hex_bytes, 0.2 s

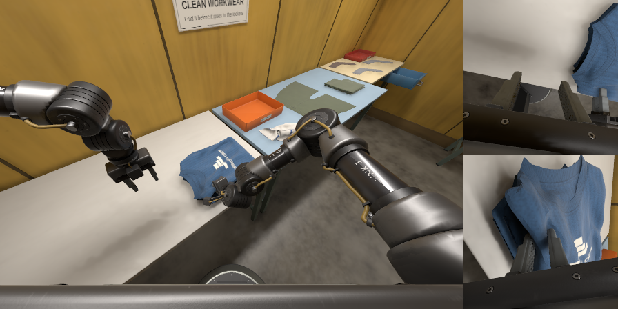R -69 619 354, -43 71 56, -43 -71 56, 21. L -294 453 281, 0 100 0, 79 0 61, 57. Base. Head 0 48. Camera 1505, 0 74 67, 100 0 0

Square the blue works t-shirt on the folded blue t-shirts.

7FA8127BB800800800CCF8008008008008008007AF800800800800800
